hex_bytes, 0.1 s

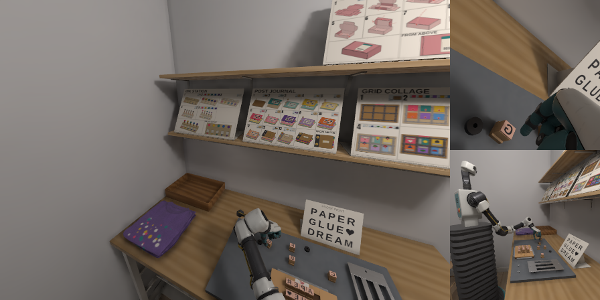R 206 667 508, 11 99 -12, 68 1 74, 17, tips 15 24 124, 15 70 126, 6 43 73, -10 41 66, -22 39 59. Base. Camera 757, 0 37 93, 100 0 0

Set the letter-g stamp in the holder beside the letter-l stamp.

8468487ED80E7D4820D1A800800800800800800800800800800800800800800800800800800
